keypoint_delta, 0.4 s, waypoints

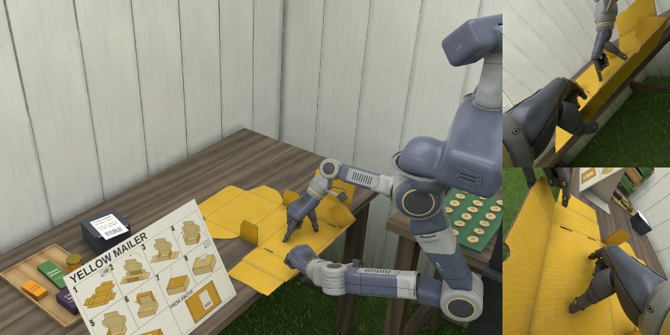R 165 1092 1467, -1 100 0, -88 -1 -48, 74, tips 15 -14 122, 15 105 124, 6 44 74, -10 40 66, -21 39 59. L 145 1068 1273, -21 87 46, 37 50 -78, 36, tips 15 -12 124, 15 -82 125, 6 -44 75, -10 -40 66, -21 -39 59. Base. Camera 1904, 0 50 87, 100 0 0

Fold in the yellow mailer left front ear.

R502517501488499491515500505t498510503i499504498m500500501r500500501l500500500 L475487508507503499512499509t500501500i500500500m500500500r500500501l500500500 B500500500
